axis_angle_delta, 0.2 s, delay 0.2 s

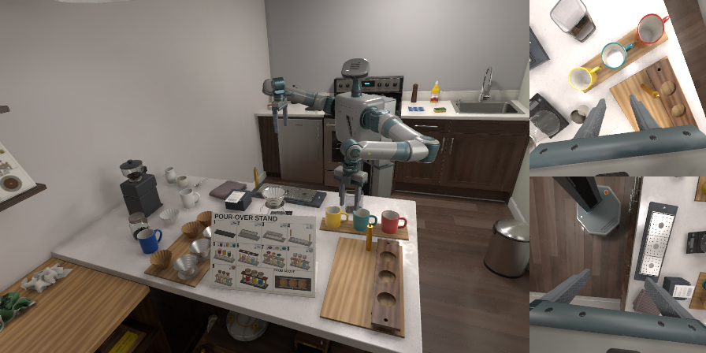R 510 -118 357, 0 0 -100, 75 67 0, 128. L 535 594 194, 0 -1 -100, -42 91 -1, 56. Base. Camera 1239 1510 923, -30 -84 -45, -92 38 -10

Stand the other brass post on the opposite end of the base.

right position: 0.0 0.0 0.0
left position: -2.8 9.2 -1.6; rotation: 0.42 -0.11 -0.90 1.0
base: 0.0 0.0 0.0
